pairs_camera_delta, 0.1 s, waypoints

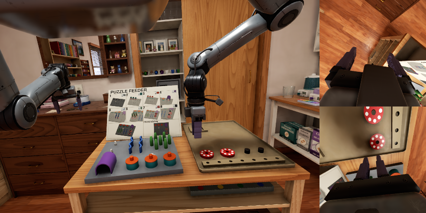R 153 112 639, 7 97 24, 1 24 -97, 23. L -484 14 829, -3 87 49, 92 -16 35, 94. Base. Camera 361, -8 -97 -23

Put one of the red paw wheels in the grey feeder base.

R: position x=+31 y=+22 z=-15 rotation rx=-0.7 ry=-3.0 rz=-0.9 grip=+40 | L: position x=+0 y=+0 z=-1 rotation rx=+0.0 ry=+0.0 rz=+0.0 | base forward=+0 left=+0 turn_left=+0.0
